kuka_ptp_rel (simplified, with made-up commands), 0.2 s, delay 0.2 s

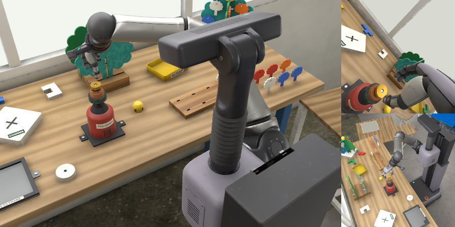R joints 139 7 71 72 -75 -81 66, 527 69 238, 0 0 -100, 99 -12 0, 43, tips 13 11 104, 20 67 105, 5 67 105, -9 34 55. Torso joints 604. Base. Camera -339 426 853, 61 -45 -65, -59 -81 0

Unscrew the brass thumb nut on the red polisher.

PTP_REL {A1 -0.83, A2 0.76, A3 -1.16, A4 3.04, A5 -1.25, A6 1.99, A7 2.29}
GRIP(41.3)
SET_thumb({thumb_x -0.2, thumb_y 1.3, thumb_z 0.0})
SET_index({index_x 0.0, index_y -1.2, index_z 0.0})
